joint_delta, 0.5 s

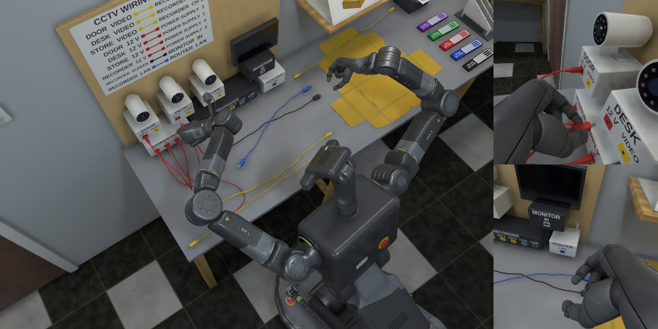R joints 150 76 -83 111 -78 88 -115, 463 -300 1055, 11 46 -88, 97 -24 0, 14, tips 14 27 124, 15 67 125, 7 44 74, -10 40 66, -21 39 59. L joints 135 23 -105 84 -121 97 -26, 715 182 964, 70 -6 -71, -9 -100 0, 0, tips 17 -36 124, 16 -57 125, 7 -45 63, -10 -43 56, -22 -42 51. Torso joints 99. Base. Camera -66 496 2246, 36 -27 -89, -64 -76 -3

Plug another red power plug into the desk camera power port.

R500500500500500500500499t500500500i500500500m500500500r500500500l500500500 L500499500500499498500500t500492497i501508497m500501501r500500500l500500500
